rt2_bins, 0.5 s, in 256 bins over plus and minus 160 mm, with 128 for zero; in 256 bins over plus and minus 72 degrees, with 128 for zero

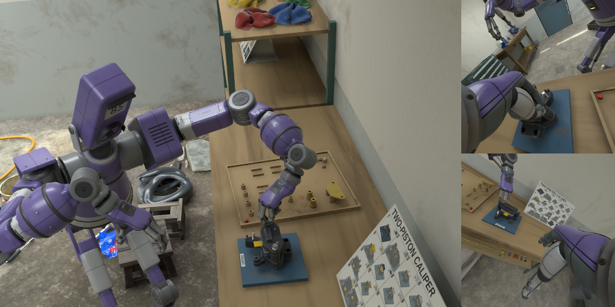R 480 -54 1090, 0 1 -100, 67 74 1, 96, tips 15 -12 123, 21 106 124, 4 106 125, -13 107 122. L 480 359 941, 0 -7 -100, 0 100 -7, 5, tips 18 -37 124, 24 -54 125, 6 -60 125, -11 -43 56. Base. Camera 1479 -371 2014, -71 43 -55, 56 83 -7

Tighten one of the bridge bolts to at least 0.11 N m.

0 128 128 128 128 128 128 0 128 128 128 128 128 128 128 128 128 128 128 128 126 128 130 129 128 218 217 128 134 128 128 124 128 128 125 128 128 128 128 128 128 128
